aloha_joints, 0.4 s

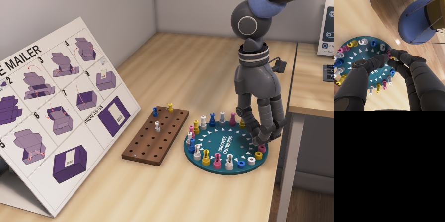R joints 137 36 -117 128 -68 40 39, 536 -137 55, -15 2 -99, -76 63 13, 0, tips 0 -11 176, 15 10 179, -15 5 177. Torso joints 312. Base. Camera 477 541 538, 33 -78 -53, -93 -36 -5
[2.398, 0.624, -2.035, 2.227, -1.193, 0.702, 0.676, 0.00, 0.000, -0.011, 0.176, 0.015, 0.010, 0.179, -0.015, 0.005, 0.177, 0.312, 0.000, 0.000, 0.000]

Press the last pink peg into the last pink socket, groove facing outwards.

[2.410, 0.595, -2.047, 2.234, -1.191, 0.689, 0.672, 0.00, 0.000, -0.005, 0.174, 0.015, 0.002, 0.175, -0.015, 0.002, 0.175, 0.313, 0.000, 0.000, 0.000]
